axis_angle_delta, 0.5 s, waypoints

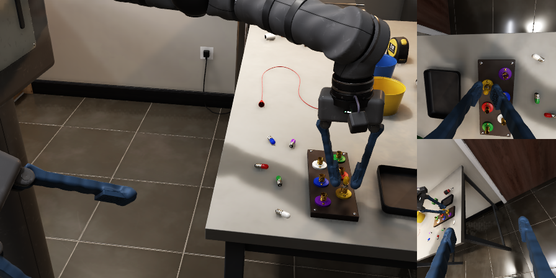R 438 -369 171, 75 28 -60, 1 -91 -42, 124. L 717 7 49, 10 -3 -99, -99 10 -10, 16. Camera 624 -707 547, -18 83 -53, 98 22 1

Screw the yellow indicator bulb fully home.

left rotation: 0.26 -0.09 0.96 0.1; gripper: 0.0
